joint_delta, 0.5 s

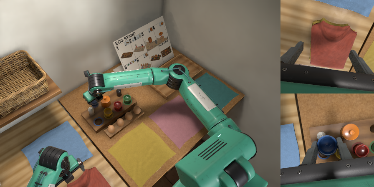R joints 97 16 -90 75 -102 83 -120, 742 -32 157, 35 0 -94, 0 -100 0, 44. L joints 95 60 -80 121 100 -101 61, 477 281 169, -1 0 -100, 0 -100 0, 110. Torso joints 524. Base. Camera 90 266 1070, 44 -43 -79, -69 -72 1

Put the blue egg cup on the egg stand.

R472501494594469505596493 L500499500500499500500500 B500500500
